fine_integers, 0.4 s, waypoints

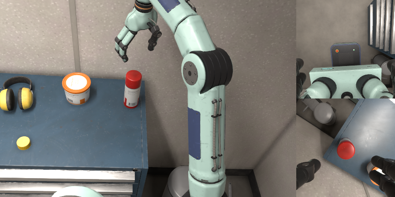R 253 -747 301, 2 0 -100, 87 50 2, 95, tips 0 -60 176, 15 58 178, -15 58 178. L 368 -15 358, 0 0 -100, 0 -100 0, 152, tips 0 92 177, 15 -91 178, -15 -91 178. Camera 328 93 1000, -11 -65 -75, -99 4 12
25321,-74717,30138,15598,27054,104,9500,0,-5961,17604,1517,5798,17756,-1517,5782,17773,36807,-1479,35822,-31416,7,1,15230,0,9204,17656,1517,-9063,17800,-1517,-9063,17800

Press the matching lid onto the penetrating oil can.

done
